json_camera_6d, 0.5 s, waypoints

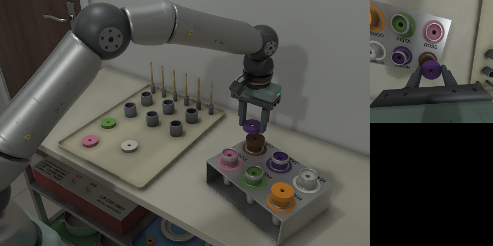R 173 3 1001, 2 82 57, -81 -32 49, 48. Base. Camera 735, -2 -82 -57
{"arm": {"position": [0.173, 0.003, 1.001], "rotation": [-0.585, 0.473, -0.659, -0.811, -0.324, 0.488], "gripper": 0.048}, "base": [0.000, 0.000, 0.000]}

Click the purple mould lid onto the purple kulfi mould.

{"arm": {"position": [0.230, 0.051, 0.949], "rotation": [-0.580, 0.476, -0.661, -0.814, -0.320, 0.484], "gripper": 0.038}, "base": [0.000, 0.000, 0.000]}
